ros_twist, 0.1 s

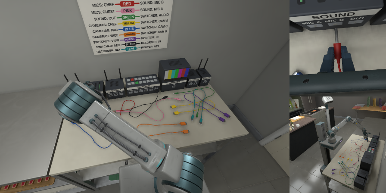R 622 368 55, 43 -1 -90, -1 -100 1, 13. Base. Camera 1 135 737, 66 -13 -74, -20 -98 0

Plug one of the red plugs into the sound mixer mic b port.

twist: {linear: {x: 0.016, y: 0.004, z: -0.006}, angular: {x: 0.00, y: 0.00, z: -0.05}}
gripper: {position: 0.000}
cmd_vel: {linear: {x: 0.000, y: 0.000}, angular: {z: 0.00}}
